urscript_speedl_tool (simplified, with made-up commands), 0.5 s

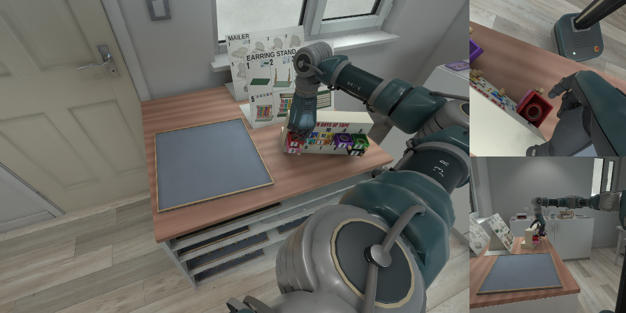R 213 440 535, 0 85 53, 5 53 -85, 53, tips 15 0 125, 15 93 126, 7 44 74, -10 40 66, -22 39 60. Base. Head -50 48. Camera 1422, 0 74 67, 100 0 0

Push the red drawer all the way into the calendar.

speedl(in_tool([-0.001, 0.005, 0.010, 0.03, 0.05, 0.16]), a=5)
rq_move(115)
set_thumb([0.000, 0.000, 0.000])
set_index([0.000, 0.000, 0.000])
set_middle([0.000, 0.000, 0.000])
set_ring([0.000, 0.000, 0.000])
set_little([0.000, 0.000, 0.000])
set_base([0.000, 0.000, 0.000])
set_head([0.00, 0.00])
